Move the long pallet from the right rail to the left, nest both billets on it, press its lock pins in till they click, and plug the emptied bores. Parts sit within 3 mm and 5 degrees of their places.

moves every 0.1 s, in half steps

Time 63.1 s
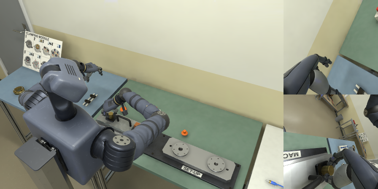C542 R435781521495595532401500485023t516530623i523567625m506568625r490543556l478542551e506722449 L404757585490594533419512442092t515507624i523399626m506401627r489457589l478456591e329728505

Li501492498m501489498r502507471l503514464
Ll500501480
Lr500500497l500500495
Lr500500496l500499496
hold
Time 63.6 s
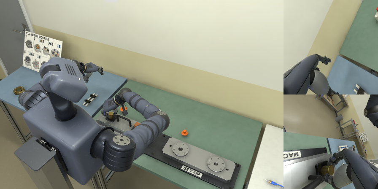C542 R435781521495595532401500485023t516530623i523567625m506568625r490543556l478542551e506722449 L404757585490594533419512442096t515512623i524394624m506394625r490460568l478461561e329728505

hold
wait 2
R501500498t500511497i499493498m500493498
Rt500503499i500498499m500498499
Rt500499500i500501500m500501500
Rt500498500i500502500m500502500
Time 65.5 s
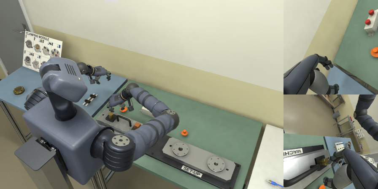C542 R448769520497594533400499494038t515521624i524573625m506573625r490540564l478539559e518715444 L421760577495595531413511452049t515484624i524421625m506420625r490460566l479461560e338733507

R546488497501532503500t500499500i500501500m500501500 L566516471498514499500t500498500i500504500m500505500
R543490498501536503500 L567516469496514498500i500502500m500501500r500500499l500500499
R546490497501536503500t500499500 L567516469496514498500t500493499i499504499m500504499r500500497l500500498
R553490495501536503500 L567514469496514498500t500499500i500501500m500501500r499500500l501500500
R562488495501536503500t500499500i500501500m500501500 L567514469496514498500t500496500i500503500m500503500r500500499l501500500
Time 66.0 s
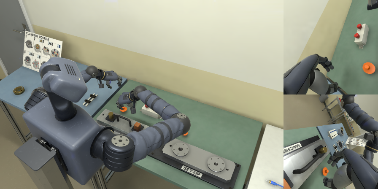C542 R462766519506594534404496527040t515520624i524574625m506574625r490540566l479539559e529712435 L440765569500596528407511464039t515479624i523426625m506425625r490460565l479461558e350739509

R571488495503536503500e540480457 L567516469496514498500t500503501i500499501m500500501r500500502l500500501
R578488494503534503500e539480454 L567514469496516498500i500499500r500500501
R582488493501534503500e531492455 L567514469496516498500m500499500
R582488493501536503500t500499500m500501500e530492454 L567516469496514498500
R582488493501536503500e526492457 L566516471496516498500
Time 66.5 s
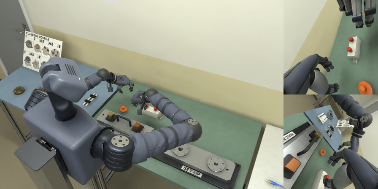C542 R483762517514594532419493558041t515519624i524575625m506575625r490540566l479539559e538708422 L459769560505597524403510477042t515481625i524425625m506425625r490460566l478461559e364743510

R583486496502536501500t500499500i500501500 L566516471496520498500
R583488496502536501500 L566516471495522498500
R582488493501536503500t500499500 L563516472495522498500
R582488493501534503500 L561516473496518498500
R581486495501534503500i500501500m500501500 L558518474496512498500
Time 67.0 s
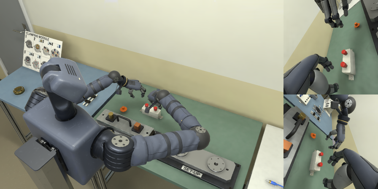C542 R507759516522594527443490582043t515518624i524576625m506576625r490540566l479539559e544708412 L477774552510598519401511496042t515482625i524425625m506425625r490460566l478461559e378744511

R579488494502534501500 L553520476
R572488496502532501500 L548518478501502498500
R556492497500524500500 L533518484501502498500
R540494499500516500500 L520518489
R518496499500510500500 L509510495500502500500
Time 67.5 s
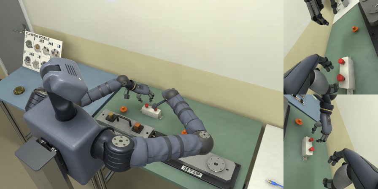C542 R525756514526594521466489593044t515518624i524577625m506577625r490540566l479539559e545707406 L489779547512598517401512499042t515482625i524425625m506425625r490460566l478461559e387745509

R504498500
hold
hold
L500514500t500498500
L502528501498498499500t500493499i500502500m500502500r500500499
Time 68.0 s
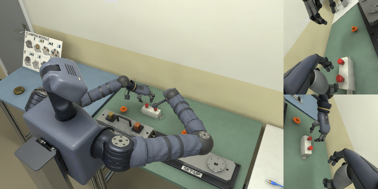C542 R525756514527594521468489594044t515518624i524577625m506577625r490540566l479539559e545707406 L489781547511598517401512500042t515481625i524425625m506425625r490460566l478461559e388745509

L500532500t500496500i500503500m500503500r500499500
L499528502t500495499i500502500
L500526500t500489497i500506499m500506498r500500498l501500498
L501522498t500501500i500502500m500502500r500501500l501500500
L501512498t500494499i500504499m500504499r500500499l500500499
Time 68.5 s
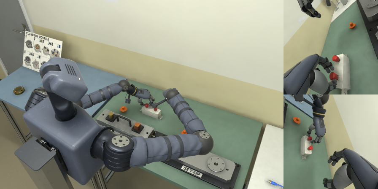C542 R525756514527594521467489594044t515518624i524577625m506577625r490540566l479539559e545707406 L489789547512598517401512499026t515471623i524430625m506431624r490460565l479461558e388747507

L500504500t501486497i499507499m500507499r500499498l500499498
Lt502477493i499511498m500511497r500500497l501500497
Lt501485495i499507499m500507498r500500497l501499497
Lt501484494i499506498m500507497r500500497
Lr500500497l500500498
Lt502481494i499510498m499511497r500500497l500500498
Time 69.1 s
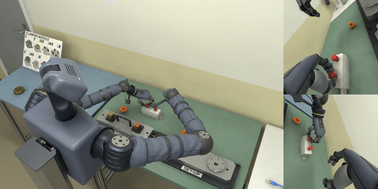C542 R525756514527594521467489594044t515517624i524577625m506577625r490540566l479539559e545707406 L489789547512598517401512499017t516466622i523435624m506434624r490460561l479460555e388747506

Ll500500498
Lr500499497l500499498
Lt501480493i499509497m500511496l500499498
L500498500
L500494500m500510496r499499499l500499499
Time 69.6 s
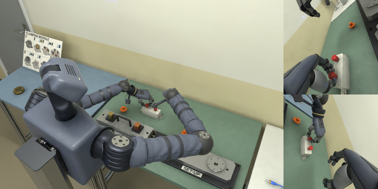C542 R525756514527594521467489594044t515518624i524577625m506577625r490540566l479539559e545708406 L489789547511598517401512499016t516467623i524437625m506435625r490459557l478459552e388747507

L502486501
L502476501
L500470500t501479492r500498499
L500466500
L500464500
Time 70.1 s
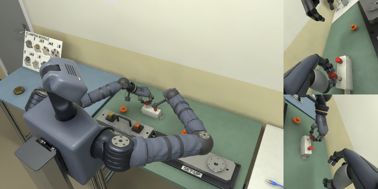C542 R525756514527594521467489594044t515518624i524577625m506577625r490540566l479539559e545707406 L489783547512598517401512499016t516467623i524436624m506435625r490457556l478458551e388746508

L500464500
L500464500
L500466500
L500480500
hold
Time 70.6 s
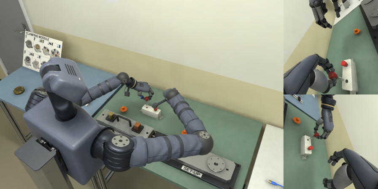C542 R525756514527594521467489594044t515518624i524577625m506577625r490540566l479539559e545707406 L489774547512598517401512499016t516467623i524436624m506435625r490457556l478458551e388744510

L498500499
hold
L496498498
L485484495
L467470491
L439470483500496500500
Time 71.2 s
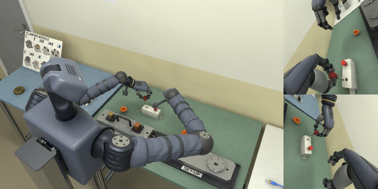C542 R526756514527594521467489594044t515518624i524577625m506577625r490540566l479539559e545707406 L485771546512598517401512499016t516467623i524436624m506435625r490457556l478458551e384744511

L415476479501492498500
L403484476499490497500
L400488474498488499500
L400492474499490502500
L402494475499492502500
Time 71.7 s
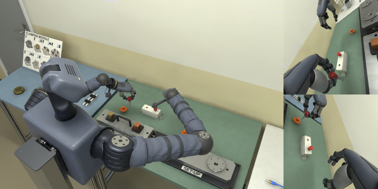C542 R525756514527594521467489594044t515518624i524577625m506577625r490540566l479539559e545708406 L459766539511598518401513489016t516467623i524436624m506435625r490457556l478458551e358745507

L402494475498490499500
L400496474498490499500e396476463
L403498476498490499500e402468460
L413502478500490500500
L429504483500490500500
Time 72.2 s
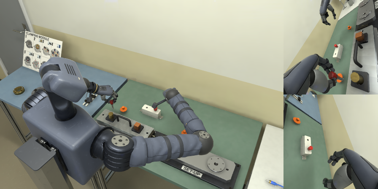C542 R525756514527594521467489594044t515518624i524577625m506577625r490540566l479539559e545707406 L433765533511598519403515480016t516467623i524437624m506435625r490457556l478458551e330737497

L443508485
L453512487499498502500
L458518490
L468526492
L478530495
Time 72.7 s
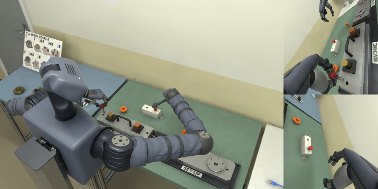C542 R525756514527594521467489594044t515518624i524577625m506577625r490540566l479539559e545707406 L421770529510598519404514477016t516467623i524437624m506435625r490457556l478458551e317728490

L490520498500498500500
hold
L500500500
hold
hold
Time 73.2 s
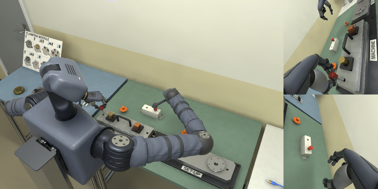C542 R525756514527594521467489594044t515518624i524577625m506577625r490540566l479539559e545707406 L419772529510598519404514476016t516467623i524437624m506435625r490457556l478458551e316728488

L500506500t500480492m500511495
L501512498499500502500
L501514498
L500514500
L499516502
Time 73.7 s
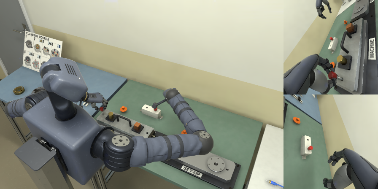C542 R525756514527594521467489594044t515518624i524577625m506577625r490540566l479539559e545707406 L419776529509598518404513476016t515466623i524437624m506435624r490457556l478458551e317729488

L500516500
L501510498
hold
hold
Lt500490497i499504499m500506498
L499502502t501500500i500501500m500501500
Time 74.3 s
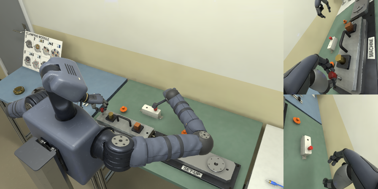C542 R525756514527594521467489594044t515518624i524577625m506577625r490540566l479539559e545707406 L419777529509598518404513476016t515467623i524437624m506435624r490457556l478458551e317730487

Lt500501500i500499500m500499500
Lt500502500i500497500m500497500
hold
hold
L500496500m500501500
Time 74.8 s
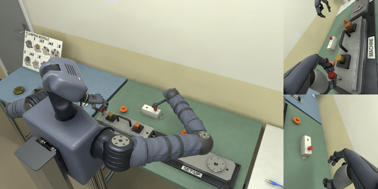C542 R525756514527594521467489594044t515518624i524577625m506577625r490540566l479539559e545707406 L419778529509598518404513476022t515469623i524433625m506432625r490457556l478458551e317730487

L500486500i500501500
L500480500t500498501i500502501m500503501r500503510l501503509
L502476501m501504501
L502478501i500503501
L502484501t499496500i500505500m500505500l500500502
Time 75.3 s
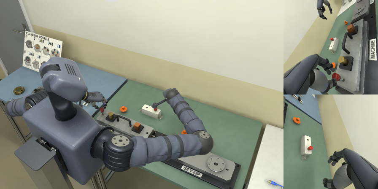C542 R525756514527594521467489594044t515518624i524577625m506577625r490540566l479539559e545707406 L419773529509598518404513476017t516468624i524435626m507436626r490460565l479461559e317728489

L502490501i500506500m500506500r500500501
Lt500496500i500506500m500506500
Lt500496500i500506500m500506500
L498500499t500496500i500506499m500506499
Lt500496500i500507499m500506499
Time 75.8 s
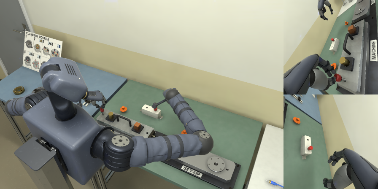C542 R525756514527594521467489594044t515518624i524577625m506577625r490540566l479539559e545707406 L419772529509598518404513476003t515462624i524445626m506445625r490460566l479461560e317728489

Lt500496500i500505500m500505500
Lt500496500
Lt501490497i499504498m499504498r500500499l500500499
Lt502481492i497509496m499509495r500500497l501500497
L500506500t503475488i496512494m499512493
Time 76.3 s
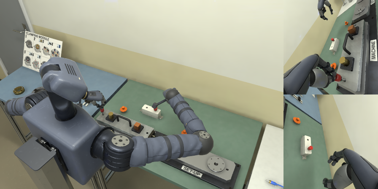C542 R525756514527594521467489594044t515518624i524577625m506577625r490540566l479539559e545707406 L419772529509598518404513476000t515457624i524450625m506450625r490460565l479461559e316728489

L503516499503502499500t503476489i497512495r500500497l501499497
L503524499r500500497l501500497
L500526500500500500500r500500497l500500498
L498530499t502480490i496511495r500500497l500500498
L498534499t502481491i496510496m498510495r500499497l500500498
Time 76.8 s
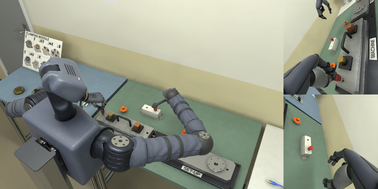C542 R525756514527594521467489594044t515518624i524577625m506577625r490540566l479539559e545707406 L420775529510597520404515477000t516454623i525450625m508450625r490460560l479461555e317730488

L500540500l500499498
L499538502t501482492m497509495r500499498
L499532502t501485494i496510496m497508496r500499499l500499499
L497526501r500499499l500499499
L499518502t502483492i496511495m498510494
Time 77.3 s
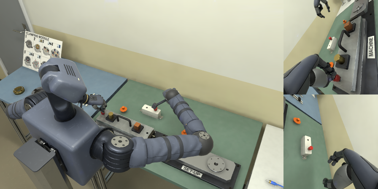C542 R525756514527594521467488594044t515518624i524577625m506577625r490540566l479539559e545707406 L420779529511597520404515478000t515453623i524448626m507450625r490458558l478459552e318732487

L498504504
L500494504t502487494i498509496m499507495r499500500l500500501
L500488504t501501499i500497500m501496499r499500503
L498486499t500517501i502486500m501483501r500501504l501502505
Lt500523502i500487500m501485501r500501507l500501503
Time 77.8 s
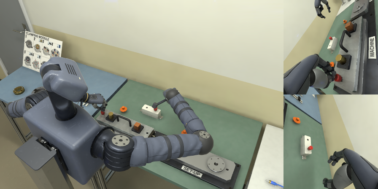C542 R525756515527594521467489594044t515518624i524577625m506577625r490540566l479539559e545707406 L420778529510598519404514477000t516457623i524445626m506445624r490459560l478460554e317730488

Li500485500m500484502
Lm500492501r500501504l500500502
Lt500503500r500500502
hold
Ll500500502
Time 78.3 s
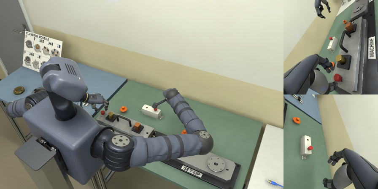C542 R525756515527594521467489594044t515518624i524577625m506577625r490540566l479539559e545707406 L420777529510598519404514477032t515476625i524430626m506430626r490460566l478461558e317730488

L500502500
L502512501
L502524501l501500501
L500528500
L500526500500498500500
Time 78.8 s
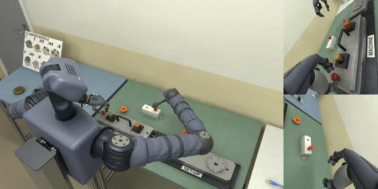C542 R525756514527594521467489594044t515518624i524577625m506577625r490540566l479539559e545707406 L420782529509598519404514477032t515477625i524430626m506430626r490460566l479461559e318732487

L501516498
hold
hold
Lt500495500i500505500m500505500
Li500506500m500506500
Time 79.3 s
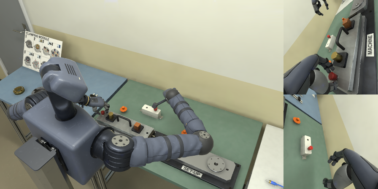C542 R525756514527594521467489594044t515518624i524577625m506577625r490540566l479539559e545707406 L420784529509598519404514476027t515474625i524432626m506432626r490460566l479461560e318734486

Lt500495500i500506500m500506500
Lt500495500i500506500m500506500
Lt500495500i500506500m500506500
Lt500501500i500506500m500501500
Lt500496499i499502499m500503498
Lt500491497i499503498m500505497r500500499l500500499
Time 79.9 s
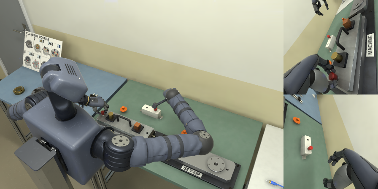C542 R526756514527594521467489594044t515518624i524577625m506577625r490540566l479539559e545707406 L420784529509598519404514476019t515472625i524439626m506438626r490460566l479461560e318733486

Lt501487496i499504498m500506497r500500497l500500497
Lt501490497m500505498
Li499504499r500500497l501500497
Lr500500497l501499498
L500498500l501499498
L500496500t501490498r500500497l500500498
L500494500l500500498e501502498
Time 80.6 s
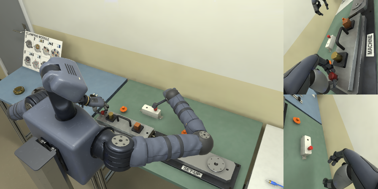C542 R525756514527594521467489594044t515518624i524577625m506577625r490540566l479539559e545707406 L420784529509598519404514476018t515471624i524439626m506438626r490460561l479460555e318733486

Li499505499r500499497l500500498e500502500
L500492500500500500500t501489497i499506498m499506497r500499497l500499498
Lt501488496m499507497l500499498
Lr500499498
Ll500499499
Lm500506498r500499499
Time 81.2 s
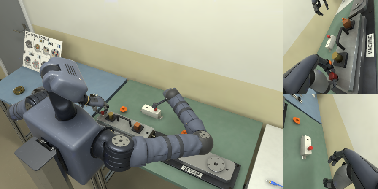C542 R525756515527594521467489594044t515518624i524577625m506577625r490540566l479539559e545707406 L420783529509598519404513476017t516470624i524439625m506438626r490458556l478458551e318734486

Lt500491498i499504499m500505498
Lt500497499i500501499m500502499
Lt500501500i500499500m500499500r500501500l500501500
Lt500502500i500498500m500498500
Lt500503500i500496500m500496500
Lt500504500i500496500m500495500
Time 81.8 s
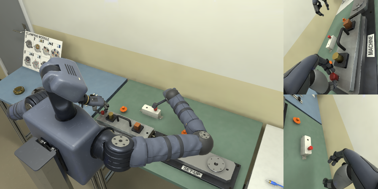C542 R525756514527594521467489594044t515518624i524577625m506577625r490540566l479539559e545707406 L420782529509598519404514476024t516474624i524436625m506435626r490459556l478459551e318733486

Lt500504500i500493500m500494500r500501504l501502502
Lt500502500l501501505
Lr500500507
Lr500500505l500500503
R497502501t500501500i500499500 L500498500r500501503l500500502
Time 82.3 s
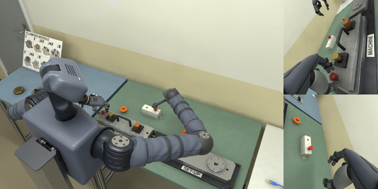C542 R525756514527594521467489594044t515518624i524577625m506577625r490540566l479539559e545708406 L420783529509598519404514476032t515477624i524430625m506430626r491460563l478460556e318733486

R487512514499496502500m500499500 L500484500r500500502l500500502
R473522530498494505500e488506532 L499466502r500500502
R460534545497492507500i500499500e479510550 L501452507l500500502
R452542557498490510500e471518559 L502444514502498501500t500503500i499497500m500497500
R448548560498488510500e464522565 L506442531507492503500l501501502
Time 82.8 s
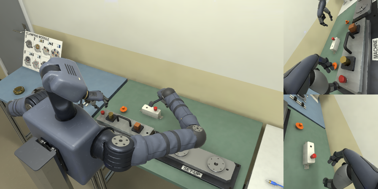C542 R515765525519596520461489592042t515518624i524575625m506576625r490540566l479539559e541710417 L420771532508598521404513475035t515478624i524428625m506428626r491460566l478460559e318729490

R446548561496488509500 L512440547513486506500t500504500i500497500m500497500
R449548558496488509500 L515444555515484507500t500504500i500497500m500497500
R455548550498488510500 L514450557515486507500i500497500m500497500
R468544536499492508500 L509460548513488506500t500503500i500497500m500497500
R481534522 L507470534509492504500
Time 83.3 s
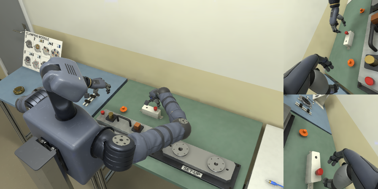C542 R503778539509598518454488588042t515518624i524575625m506576625r490540566l479539559e528717433 L423758546499594533407512465044t515483624i524424625m506424626r491460566l479461560e326732498

R492518507 L504484515504496502500
R498504499
R501500498
hold
R500502500t500502500i500498500m500497500
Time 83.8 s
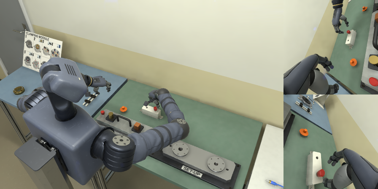C542 R503780539510598518454488588042t515518624i524575625m506576625r490540566l479539559e526719434 L423756547498594534408511464045t515483624i524423625m506423626r491460566l479461560e328732499

R500514500t501506499i500497499
R498528499500498500500t500503500i500497500
R498532499t500503500i500498500
R500528500t500509498i499495499m500495499r500500498l500500498
R500526500t500503500i500496500m500496500r500500501l500500501
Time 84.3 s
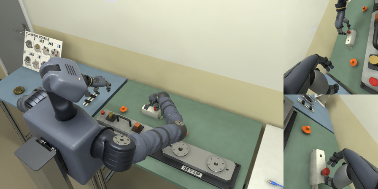C542 R503787539509598518453488587029t515527623i523570625m506571625r490540565l479539559e524722434 L423756547499594534408512464045t515483624i524423625m506423626r491460566l479461560e328732499

R498524499t500500501i500500501m500500501r500500501l500500501
R501514498t500507499i500497500m500497500r500500499l500500499
Rt500499500i500499500m500499500r500500501l501500500
Rm500498500r500500501l501500500
Rt500500501i500497500m500497500r500500501l500500501
